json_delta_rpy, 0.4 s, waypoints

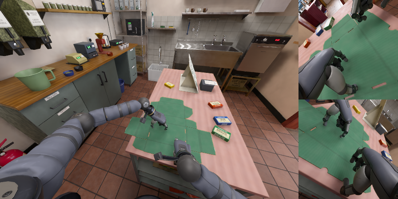R 384 -64 39, 8 0 -100, 100 -1 8, 29, tips 16 16 107, 16 77 107, 6 43 74, -10 41 66, -21 39 60. L 536 45 16, 1 0 -100, -5 100 0, 48, tips 13 -4 123, 15 -90 124, 6 -44 74, -10 -40 66, -21 -39 60. Base. Camera 131 20 597, 75 17 -64, 23 -97 0

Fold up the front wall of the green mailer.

{"right": {"position": {"x": 2.8, "y": 0.8, "z": -44.6}, "rotation": {"roll": -0.3, "pitch": 1.5, "yaw": -0.8}, "grip": 0.31, "thumb": {"thumb_x": 0.7, "thumb_y": 0.2, "thumb_z": -0.3}, "index": {"index_x": -0.2, "index_y": 0.2, "index_z": 0.8}, "middle": {"middle_x": 0.0, "middle_y": -0.1, "middle_z": 0.3}, "ring": {"ring_x": 0.0, "ring_y": 0.0, "ring_z": 0.1}, "little": {"little_x": -0.1, "little_y": 0.0, "little_z": 0.2}}, "left": {"position": {"x": -0.4, "y": 1.3, "z": -10.2}, "rotation": {"roll": 0.9, "pitch": 0.4, "yaw": 0.1}, "grip": 0.49, "thumb": {"thumb_x": 0.0, "thumb_y": -0.3, "thumb_z": -0.2}, "index": {"index_x": 0.0, "index_y": 0.1, "index_z": 1.0}, "middle": {"middle_x": 0.0, "middle_y": 0.0, "middle_z": -0.8}, "ring": {"ring_x": -0.1, "ring_y": 0.6, "ring_z": -0.4}, "little": {"little_x": 0.0, "little_y": -0.2, "little_z": -0.3}}}
